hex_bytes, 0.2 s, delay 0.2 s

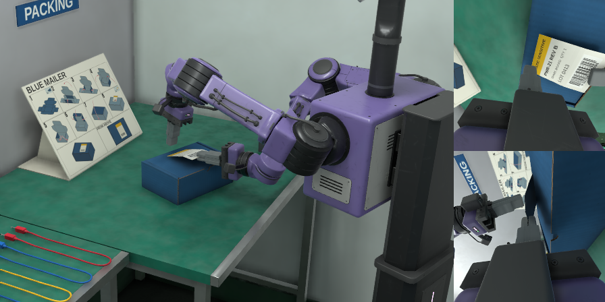R -38 818 1823, -89 7 46, 5 100 -5, 0. L -130 799 1883, -12 99 12, 71 17 -69, 0. Base. Camera 929, 2 40 92, 100 -4 0

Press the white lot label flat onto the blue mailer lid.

7F7803808800800800FFD80D81D895800800800FFF800800800
